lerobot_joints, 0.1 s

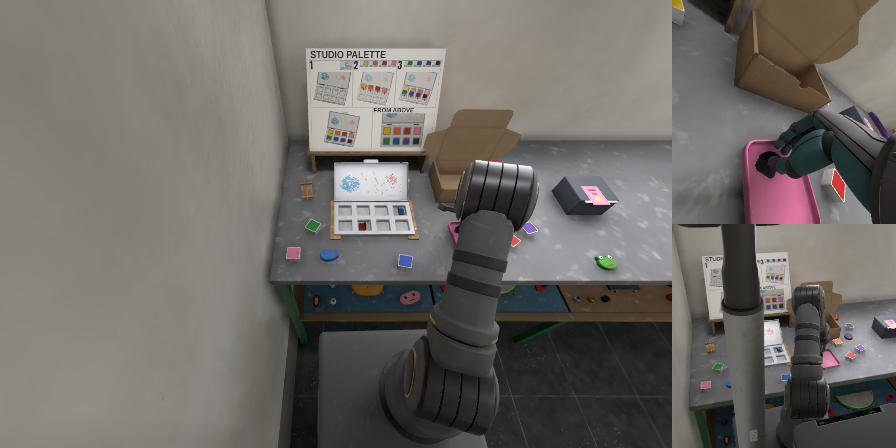R joints 15 46 -15 100 12 -1 7, 514 -253 27, 0 1 -100, 75 -66 0, 12, tips 13 27 104, 17 52 106, 4 52 105. Torso joints 589. Base. Head -1 54. Camera 13 156 731, 59 -1 -81, -2 -100 0
{"j1.pos": 15.2, "j2.pos": 46.2, "j3.pos": -15.2, "j4.pos": 100.0, "j5.pos": 11.6, "j6.pos": -0.5, "j7.pos": 7.3, "grip.pos": 15, "thumb_x.pos": 12.7, "thumb_y.pos": 27.4, "thumb_z.pos": 104.1, "index_x.pos": 17.4, "index_y.pos": 52.1, "index_z.pos": 105.9, "middle_x.pos": 3.8, "middle_y.pos": 51.6, "middle_z.pos": 104.8, "t1.pos": 588.7, "forward.pos": 0.0, "left.pos": 0.0, "turn_left.pos": 0.0, "pan.pos": -1.4, "tilt.pos": 54.0}

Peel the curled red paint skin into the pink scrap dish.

{"j1.pos": 7.9, "j2.pos": 42.9, "j3.pos": -21.7, "j4.pos": 102.2, "j5.pos": 14.0, "j6.pos": 2.6, "j7.pos": 10.2, "grip.pos": 15, "thumb_x.pos": 12.5, "thumb_y.pos": 27.4, "thumb_z.pos": 104.1, "index_x.pos": 17.3, "index_y.pos": 51.9, "index_z.pos": 105.8, "middle_x.pos": 3.8, "middle_y.pos": 51.7, "middle_z.pos": 104.8, "t1.pos": 588.8, "forward.pos": 0.0, "left.pos": 0.0, "turn_left.pos": 0.0, "pan.pos": -1.5, "tilt.pos": 54.0}
